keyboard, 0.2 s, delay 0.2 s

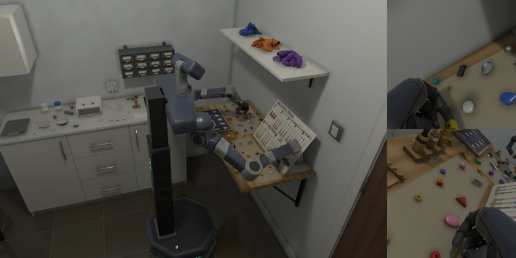R 472 1172 1327, 0 100 0, -44 0 90, 14, tips 17 27 107, 17 67 108, 6 43 74, -10 40 66, -21 39 59. L 355 1120 1806, 1 100 1, -88 1 -48, 3, tips 18 -33 106, 18 -57 108, 6 -45 65, -10 -41 59, -22 -41 53. Base. Camera 2062, 0 57 82, 100 0 0

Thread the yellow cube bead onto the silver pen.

L> a16 r13 s43 e1 x2
